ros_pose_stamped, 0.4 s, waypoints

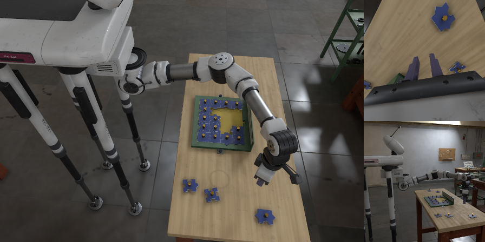R 748 -342 99, 0 1 -100, -53 -85 0, 26. Base. Camera 510 -759 916, -6 62 -78, 100 9 0
pose: {position: {x: 0.7478, y: -0.3419, z: 0.0992}, orientation: {x: -0.962, y: 0.273, z: 0.002, w: 0.002}}
gripper: {position: 0.0260}
base: {forward: 0.0000, left: 0.0000, turn_left: 0.000}

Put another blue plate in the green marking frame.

pose: {position: {x: 0.7683, y: -0.4332, z: 0.0565}, orientation: {x: -0.956, y: 0.292, z: 0.000, w: 0.000}}
base: {forward: 0.0001, left: 0.0000, turn_left: 0.000}
